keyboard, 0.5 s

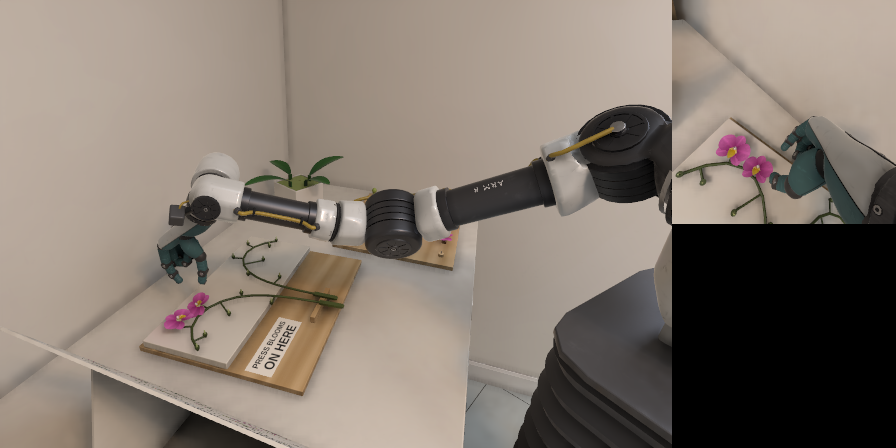R -281 441 609, 13 99 -6, -97 14 22, 22, tips 15 20 124, 15 72 126, 7 43 74, -9 40 66, -21 39 59. Base. Camera 1333, 1 46 89, 100 -2 0

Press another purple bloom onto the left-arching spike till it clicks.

> d5 f13 s11 i8 q2 l1 x12 thumb 0 10 -1 index 0 -11 -2
